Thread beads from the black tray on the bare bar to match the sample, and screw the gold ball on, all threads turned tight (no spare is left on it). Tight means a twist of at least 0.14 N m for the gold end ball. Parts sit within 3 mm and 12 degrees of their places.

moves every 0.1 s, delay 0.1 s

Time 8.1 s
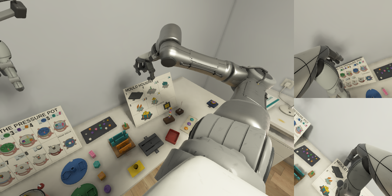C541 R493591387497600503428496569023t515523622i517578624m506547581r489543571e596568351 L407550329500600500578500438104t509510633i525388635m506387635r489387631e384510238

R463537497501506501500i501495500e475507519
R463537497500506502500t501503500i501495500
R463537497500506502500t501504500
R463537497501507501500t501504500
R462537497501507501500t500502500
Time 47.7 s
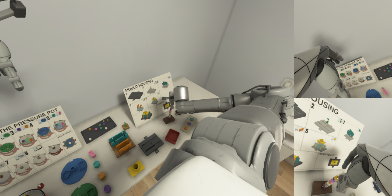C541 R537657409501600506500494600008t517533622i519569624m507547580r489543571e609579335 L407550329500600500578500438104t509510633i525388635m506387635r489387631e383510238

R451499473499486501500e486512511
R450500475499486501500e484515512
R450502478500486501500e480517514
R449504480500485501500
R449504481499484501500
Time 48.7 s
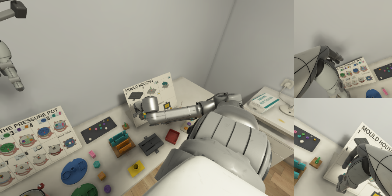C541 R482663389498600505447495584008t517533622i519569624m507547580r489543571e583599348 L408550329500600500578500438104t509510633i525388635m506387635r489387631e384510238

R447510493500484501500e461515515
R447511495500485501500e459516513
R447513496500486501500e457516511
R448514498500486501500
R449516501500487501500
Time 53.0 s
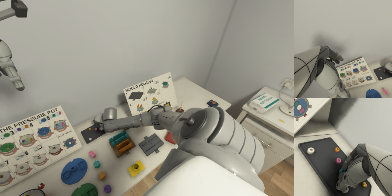C541 R418698392495600503412495547001t518537621i519564623m507547576r489543568e520618350 L408550329500600500578500438104t509510633i525388635m506387635r489387631e385510238

R505477497t500504499i501496499m500500497r500500497e510489511
R511470495t500504499m500500497r500500497e519488513
R524466492500501500500t500505499i501495498m500500497r500501497
R535464491500502500500t500506498i501493497m500500497r500501497
R544469491499504500500t500507498m500500497r500501497
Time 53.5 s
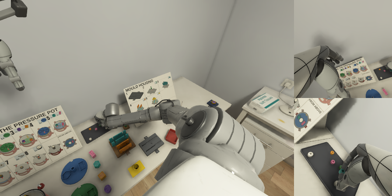C541 R427683390495600504413494549002t518537622i519565624m507547572r489544563e536612356 L408550329500600500578500438104t509510633i525388635m506387635r489387631e385510238

R548474491499506500500t500508497i501492496m500500497r500501498
R550478492499507499500t500509497i501491496m500501498
R551481494499507499500t501509497m500501498r500502499
R552483497500508500500t501509497m500501499
R553485499500509500500t501509497m500501499e544481495
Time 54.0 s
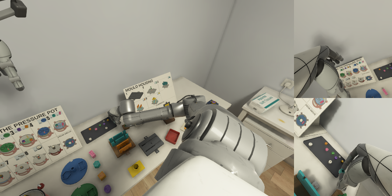C541 R454672387495600504420494560002t518538621i519564623m507548568r489546561e563606355 L408550329500600500578500438104t509510633i525388635m506387635r489387631e384510238

R553486500499510499500
R553487502499510499500t501508497
R554489504500510500500t501508497
R554489506500511500500t501508498
R554490508500511499500
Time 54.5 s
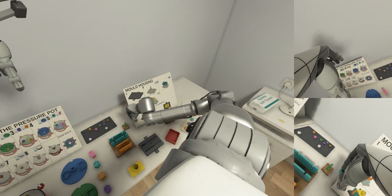C541 R485665389496600504434494575002t518538621i519564623m507549568r489547560e586594349 L408550329500600500578500438104t509510633i525388635m506387635r489387631e384510238

R553491510500511499500
R553492512500512499500t501509497
R553492514500512499500e526474488
R552492516500511500500e524473488
R552493517501511500500t500508497e521475488
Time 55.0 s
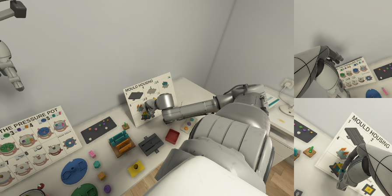C541 R511661397497600504450495586002t518538622i519564623m507549568r489547560e602580342 L407550329500600500578500438104t509510633i525388635m506387635r489387631e384510238

R551494519501511499500t500508497e518478488
R550494521500511499500t500509497
R549494522500510500500t500508497
R548495524501509499500t500508497
R547496526501509499500t500508498
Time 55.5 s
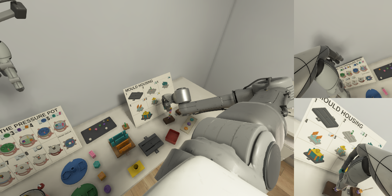C541 R537659409498600505467495594002t518538621i519564623m507549568r489547560e611570335 L407550329500600500578500438104t509510633i525388635m506387635r489387631e383511238

R546497528500509500500t500508498
R545498529500508500500t500508498e501490501
R543500530501506499500t500509497e497491506
R540503531501505499500t500509497
R536505531501504499500t500509497
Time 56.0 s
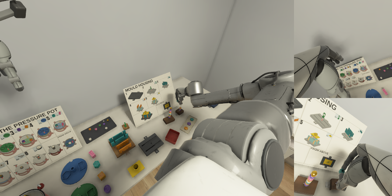C541 R561659426498600504479495598002t518538622i519564623m507549568r489547560e611564336 L407550329500600500578500438104t509510633i525388635m506387635r489387631e383510238

R525508522t500509497
R514510512t500509497
R506507504t500509497
Rt500507497i501493497
Rt500506498i501494498
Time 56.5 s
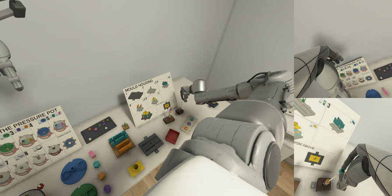C541 R569663433499600505481495598002t518538621i519564623m507549568r489547560e609567338 L407550329500600500578500438104t509510633i525388635m506387635r489387631e383510238

Rt500503499i501497499
Rt500503499m500500501r500499501
Rt500503499m500500502
R500501499t500504499
R501505499
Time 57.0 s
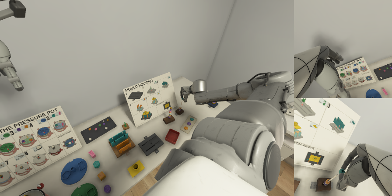C541 R569664433499600505481495598003t518537622i519565624m507549570r489546561e609568338 L407550329500600500578500438104t509510633i525388635m506387635r489387631e383510238

R501508498
R500508498
R500507498
R500506498
R499503499
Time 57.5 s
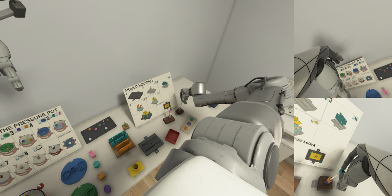C541 R569669433499600505481495598003t518537622i519565624m507549570r489546561e608573338 L407550329500600500578500438104t509510633i525388635m506387635r489387631e383510238

hold
hold
hold
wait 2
R501498497
hold
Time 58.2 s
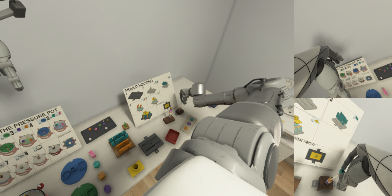C541 R569669433499600505481495598003t518537622i519565624m507549570r489546561e608573338 L407550329500600500578500438104t509510633i525388635m506387635r489387631e383510238

hold
hold
R500506499
R500515498
R500525498
